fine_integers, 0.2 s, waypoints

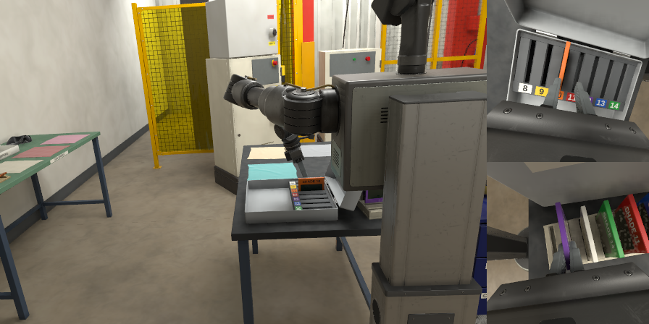R 450 -92 107, -7 57 -82, 99 12 0, 9. L 574 205 125, 0 -34 -94, -100 -1 0, 28. Base. Camera -895 367 662, 95 6 -31, 4 -100 -6
44993,-9173,10691,-17431,-19717,-5499,856,57373,20473,12522,20417,-20250,3557,2756,0,0,0

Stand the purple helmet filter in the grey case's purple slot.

44085,-9216,12175,-17525,-19649,-5527,579,53036,20569,13003,20423,-20223,3528,2756,0,1,-2
